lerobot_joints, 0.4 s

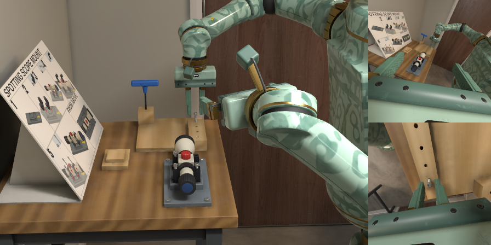R joints 111 67 -115 110 -116 91 -76, 442 -352 65, -1 0 -100, 100 1 -1, 23. L joints 20 63 18 113 -68 90 -67, 396 285 327, 19 -96 -18, -97 -21 10, 110. Torso joints 319. Base. Camera 510 1241 666, -2 -93 -37, -100 3 -1
{"right_j1.pos": 111.0, "right_j2.pos": 66.7, "right_j3.pos": -114.7, "right_j4.pos": 109.8, "right_j5.pos": -116.0, "right_j6.pos": 91.4, "right_j7.pos": -75.9, "right_grip.pos": 20, "left_j1.pos": 20.1, "left_j2.pos": 63.2, "left_j3.pos": 18.1, "left_j4.pos": 113.2, "left_j5.pos": -68.3, "left_j6.pos": 89.8, "left_j7.pos": -67.0, "left_grip.pos": 100, "t1.pos": 319.3, "forward.pos": 0.0, "left.pos": 0.0, "turn_left.pos": 0.0}

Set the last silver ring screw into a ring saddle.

{"right_j1.pos": 111.1, "right_j2.pos": 66.7, "right_j3.pos": -114.7, "right_j4.pos": 110.3, "right_j5.pos": -116.6, "right_j6.pos": 91.5, "right_j7.pos": -75.3, "right_grip.pos": 0, "left_j1.pos": 20.2, "left_j2.pos": 63.2, "left_j3.pos": 18.1, "left_j4.pos": 113.2, "left_j5.pos": -68.3, "left_j6.pos": 89.8, "left_j7.pos": -67.0, "left_grip.pos": 100, "t1.pos": 319.3, "forward.pos": 0.0, "left.pos": 0.0, "turn_left.pos": 0.0}
